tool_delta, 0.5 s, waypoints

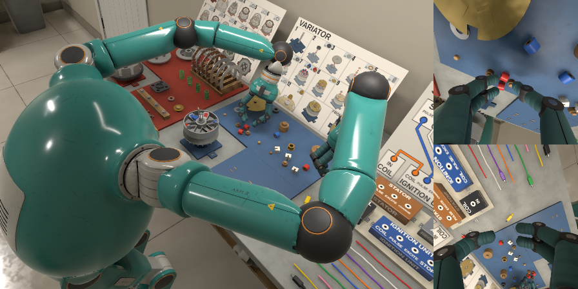R 306 614 535, 1 100 0, -97 1 -23, 29, tips 0 -24 129, 12 22 131, -12 23 131. L 140 744 859, -31 92 -24, 86 16 -49, 20, tips 0 19 146, 12 -18 147, -12 -18 146. Base. Camera 1644, 3 71 70, 100 -4 0

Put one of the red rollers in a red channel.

R500500500500500500501t500499500i500500500m500500500 L501498521501501500500t500500500i500501500m500500500 B500500500
